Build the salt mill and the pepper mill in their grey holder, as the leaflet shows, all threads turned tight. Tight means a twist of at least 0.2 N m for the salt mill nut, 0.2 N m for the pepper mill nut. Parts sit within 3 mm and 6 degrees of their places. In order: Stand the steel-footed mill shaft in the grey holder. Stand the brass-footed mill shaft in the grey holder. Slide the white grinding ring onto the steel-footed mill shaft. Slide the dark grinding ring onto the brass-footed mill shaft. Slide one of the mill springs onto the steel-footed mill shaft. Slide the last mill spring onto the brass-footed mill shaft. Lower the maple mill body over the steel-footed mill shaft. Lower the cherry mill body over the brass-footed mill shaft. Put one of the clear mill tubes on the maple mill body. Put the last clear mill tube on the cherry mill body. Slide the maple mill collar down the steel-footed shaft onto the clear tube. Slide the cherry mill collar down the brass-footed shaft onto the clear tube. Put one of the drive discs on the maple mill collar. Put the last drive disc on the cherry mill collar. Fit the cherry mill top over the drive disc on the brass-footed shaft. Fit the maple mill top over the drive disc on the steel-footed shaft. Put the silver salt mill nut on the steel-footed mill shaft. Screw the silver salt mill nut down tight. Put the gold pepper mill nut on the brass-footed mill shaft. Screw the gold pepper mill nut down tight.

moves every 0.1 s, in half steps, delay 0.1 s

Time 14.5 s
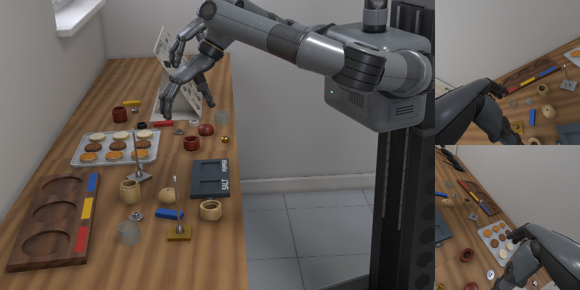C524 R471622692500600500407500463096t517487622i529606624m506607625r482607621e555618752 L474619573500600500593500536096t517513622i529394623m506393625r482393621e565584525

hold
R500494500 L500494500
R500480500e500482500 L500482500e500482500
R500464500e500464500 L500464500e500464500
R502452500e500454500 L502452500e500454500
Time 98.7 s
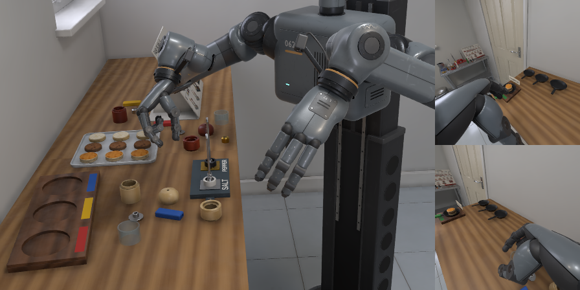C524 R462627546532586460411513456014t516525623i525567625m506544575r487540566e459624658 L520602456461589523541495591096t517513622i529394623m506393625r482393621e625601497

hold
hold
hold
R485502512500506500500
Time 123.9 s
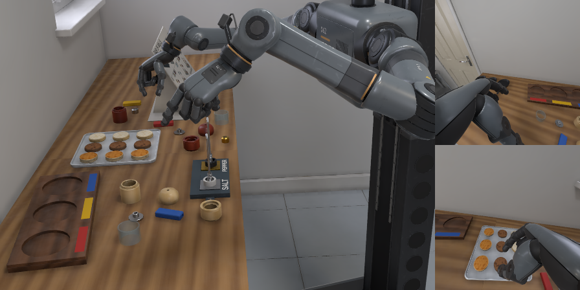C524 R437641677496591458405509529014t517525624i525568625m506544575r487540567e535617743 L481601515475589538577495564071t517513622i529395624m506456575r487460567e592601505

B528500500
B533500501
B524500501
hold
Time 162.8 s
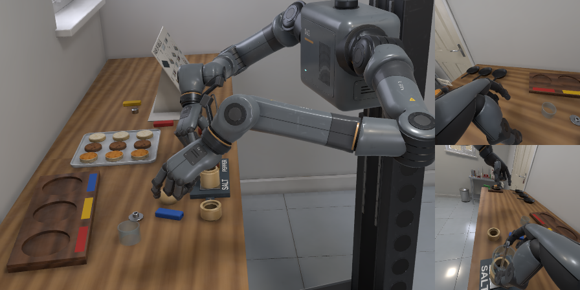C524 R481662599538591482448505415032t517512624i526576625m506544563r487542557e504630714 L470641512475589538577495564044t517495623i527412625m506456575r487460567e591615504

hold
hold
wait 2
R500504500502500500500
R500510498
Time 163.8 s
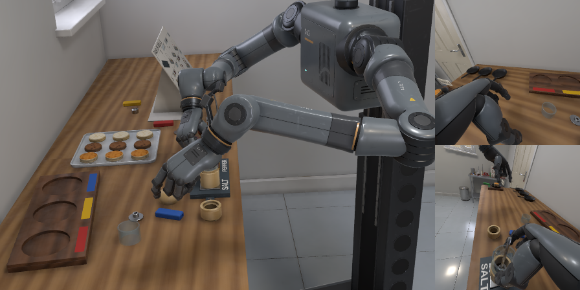C524 R481665599538591483448506415032t517512624i526576625m506544563r487542557e505631713 L470641512475589538577495564044t517495623i527412625m506456575r487460567e591616504

R500508500
R500504500
R500502500
hold
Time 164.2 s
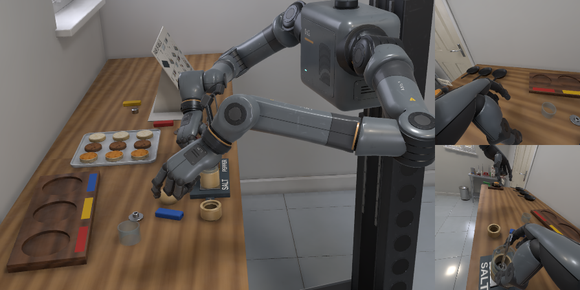C524 R481666599538591483448506415032t517512624i526576625m506544563r487542557e505631713 L470641512475589538577495564044t517495623i527412625m506456575r487460567e591616504

hold
Rt501506500i499494500 L489510507500506500500
R500502500t501500500i500499500 L473522515500512500500
Rt500499500i500501500 L454536523498522500500
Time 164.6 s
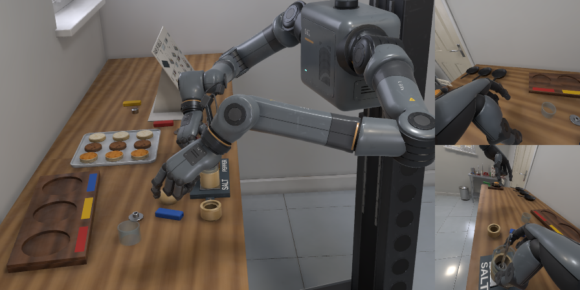C524 R481666599538591483448506415033t517511624i526576625m506544563r487542557e505631713 L468643513476589538579495561044t517495623i527412625m506456575r487460567e588617505

Rt500499500i500501500 L441548530498530500500
Rt500498500i500502500 L433554535498532500500
R498500500t500497500i500503500 L431556535498532498500
R494492503t500493500i501510500m500499504r500499503 L430558538498534500500
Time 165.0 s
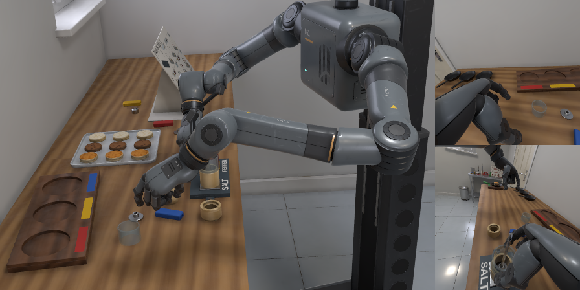C524 R481666599538591483448506415036t517509624i526578625m506544563r487542557e505631713 L456653520485590541590495543044t517495623i527412625m506456575r487460567e573622508

R487482507t500495500m500499507r500499505 L432558537498534500500
R471474515t500498500m500498507r500499505 L435556535498532500500
R454470525500504500500m500500506r500499506 L441550532498528500500
R444468542500512500500m500501505 L458540522498520500500
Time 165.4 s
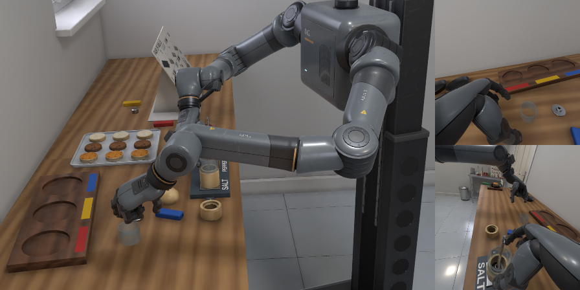C524 R477662601538591483447506415044t517504624i527588625m506542570r487541562e504628714 L442666527496590543598495520044t517495623i527412625m506456575r487460567e556625516

R442472560500520500500r500500503 L477528512498512502500
R447476574500530500500m500501502 L493516507
R450476582500536500500r500500501 L500506502
R448478584500540500500m500500501
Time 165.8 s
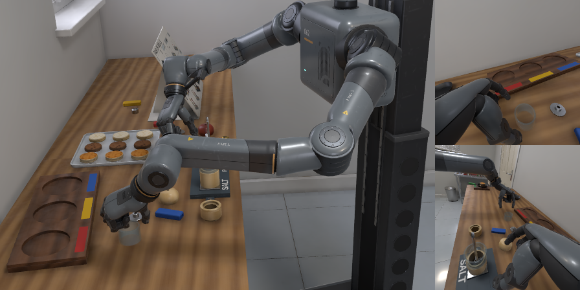C524 R464656615534591476433506426045t517505624i527588625m506544574r487540566e508623725 L437671530499591542599495512044t517495623i527412625m506456575r487460567e551626519

R448480582500540500500
R448480584500540500500
R448480584500540500500 L500500500
R448480584500538502500
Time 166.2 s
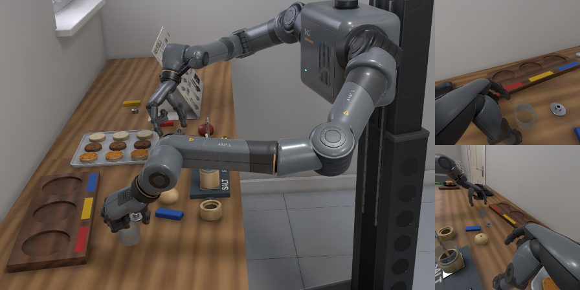C524 R452652633526591467414506450045t517505624i527588625m506544575r487540566e516618735 L437671530499591542599496512044t517495623i527412625m506456575r487460567e552626519

R450480584500538502500
R448480584500540500500
R448480582500540500500
R448482582500538500500e518470520
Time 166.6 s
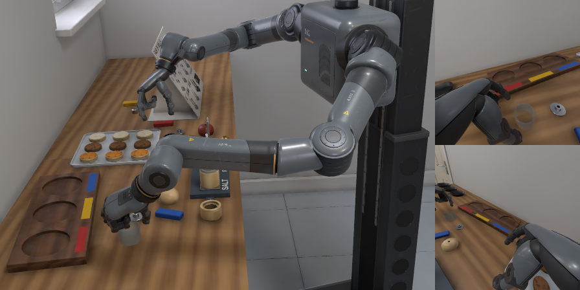C524 R441647650515591460403505477045t517505624i527588625m506544575r487540566e522613741 L437671530499591542599496512044t517495623i527412625m506456575r487460567e552626519

R450482582500538500500e516474516
R452480579500538500500
R456482575502536502500
R466486556502528502500
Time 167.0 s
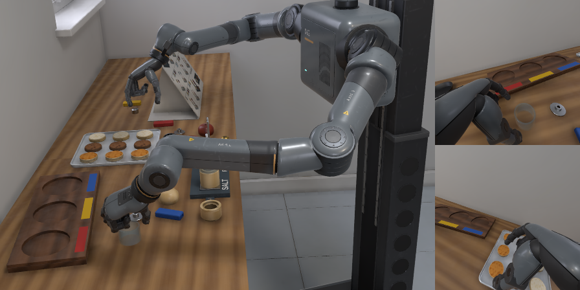C524 R430643668503590458400505505045t517505624i527588625m506544575r487540566e525608744 L437671530499591542599496512044t517495623i527412625m506456575r487460567e552626519

R477492535500518500500
R490496515500508500500
hold
hold
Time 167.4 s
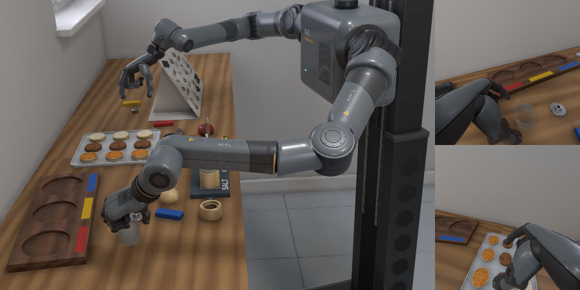C524 R425641674498591458401505516045t517505624i527588625m506544575r487540566e525608744 L437671530499591542599496512044t517495623i527412625m506456575r487460567e552626519

hold
L499504508
L498510516
L495516527
L493522533
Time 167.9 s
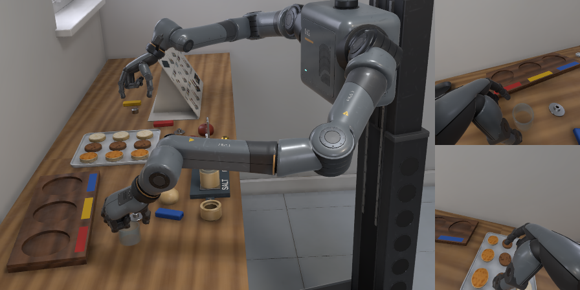C524 R425641674497591458401505516045t517505624i527588625m506544575r487540566e525608744 L437673532499591542599496512044t517495623i527412625m506456575r487460567e551627520

L495526531
L498526520
L499524510
L500526504
